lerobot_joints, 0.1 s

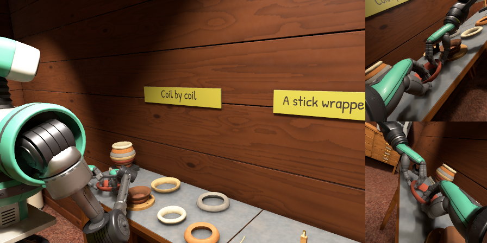R joints 21 13 -38 94 54 -45 -28, 460 100 49, 10 44 -89, 51 75 42, 7, tips 16 36 123, 24 58 124, 6 59 125, -10 42 56, -22 41 51. L joints -10 34 -1 113 73 -43 -36, 443 183 50, 25 -38 -89, -75 51 -42, 7, tips 16 -36 123, 24 -59 124, 6 -58 125, -10 -43 56, -22 -42 51. Torso joints 297. Base. Camera -281 -829 584, 80 56 -20, 57 -82 -4
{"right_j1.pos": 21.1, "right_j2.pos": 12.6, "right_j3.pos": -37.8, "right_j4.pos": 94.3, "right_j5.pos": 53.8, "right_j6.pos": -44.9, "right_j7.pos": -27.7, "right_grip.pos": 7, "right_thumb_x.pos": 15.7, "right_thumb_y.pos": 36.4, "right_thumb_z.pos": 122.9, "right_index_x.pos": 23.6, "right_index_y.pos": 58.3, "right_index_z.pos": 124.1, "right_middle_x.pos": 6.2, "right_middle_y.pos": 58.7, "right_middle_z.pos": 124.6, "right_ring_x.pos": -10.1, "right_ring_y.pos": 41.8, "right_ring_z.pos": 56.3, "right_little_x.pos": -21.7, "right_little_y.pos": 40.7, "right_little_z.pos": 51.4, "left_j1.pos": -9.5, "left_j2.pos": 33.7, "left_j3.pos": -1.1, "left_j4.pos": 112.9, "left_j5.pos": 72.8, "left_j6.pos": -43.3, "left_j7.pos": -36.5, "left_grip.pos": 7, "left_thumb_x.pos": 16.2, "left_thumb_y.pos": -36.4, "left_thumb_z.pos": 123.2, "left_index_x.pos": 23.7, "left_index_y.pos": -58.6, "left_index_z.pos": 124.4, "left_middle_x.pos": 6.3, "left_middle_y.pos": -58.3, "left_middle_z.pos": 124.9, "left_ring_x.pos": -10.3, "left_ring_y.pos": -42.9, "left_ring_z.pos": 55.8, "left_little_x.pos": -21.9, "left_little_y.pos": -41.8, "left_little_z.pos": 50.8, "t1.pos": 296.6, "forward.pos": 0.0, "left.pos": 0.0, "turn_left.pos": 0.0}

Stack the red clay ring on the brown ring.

{"right_j1.pos": 20.9, "right_j2.pos": 12.9, "right_j3.pos": -37.6, "right_j4.pos": 94.8, "right_j5.pos": 53.5, "right_j6.pos": -44.8, "right_j7.pos": -27.6, "right_grip.pos": 0, "right_thumb_x.pos": 18.6, "right_thumb_y.pos": 61.4, "right_thumb_z.pos": 111.9, "right_index_x.pos": 21.1, "right_index_y.pos": 47.3, "right_index_z.pos": 119.9, "right_middle_x.pos": 5.3, "right_middle_y.pos": 46.8, "right_middle_z.pos": 117.8, "right_ring_x.pos": -10.5, "right_ring_y.pos": 41.7, "right_ring_z.pos": 56.5, "right_little_x.pos": -21.0, "right_little_y.pos": 40.3, "right_little_z.pos": 51.7, "left_j1.pos": -9.1, "left_j2.pos": 33.6, "left_j3.pos": -1.5, "left_j4.pos": 113.0, "left_j5.pos": 72.5, "left_j6.pos": -43.3, "left_j7.pos": -36.5, "left_grip.pos": 0, "left_thumb_x.pos": 18.2, "left_thumb_y.pos": -62.3, "left_thumb_z.pos": 111.2, "left_index_x.pos": 21.5, "left_index_y.pos": -46.5, "left_index_z.pos": 119.5, "left_middle_x.pos": 5.3, "left_middle_y.pos": -46.3, "left_middle_z.pos": 118.7, "left_ring_x.pos": -10.6, "left_ring_y.pos": -43.3, "left_ring_z.pos": 55.6, "left_little_x.pos": -21.2, "left_little_y.pos": -41.0, "left_little_z.pos": 51.4, "t1.pos": 296.7, "forward.pos": 0.1, "left.pos": 0.1, "turn_left.pos": 0.0}
